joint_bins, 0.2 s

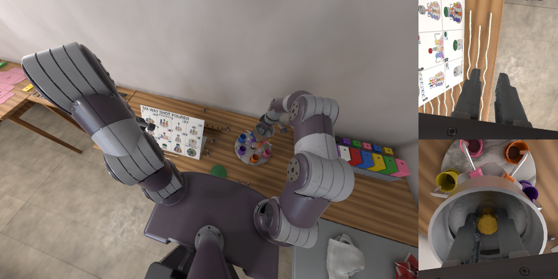R joints -4 34 38 67 0 41 -54, 516 -154 224, 0 0 -100, -85 52 0, 26. L joints 53 5 23 122 1 30 32, 233 416 327, 0 0 -100, -100 8 0, 22. Torso joints 881. Base. Camera 7 21 919, 47 14 -87, 29 -96 0

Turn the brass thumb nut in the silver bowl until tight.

128 127 128 130 128 127 218 1 128 128 128 128 128 128 127 60 128 128 128 128
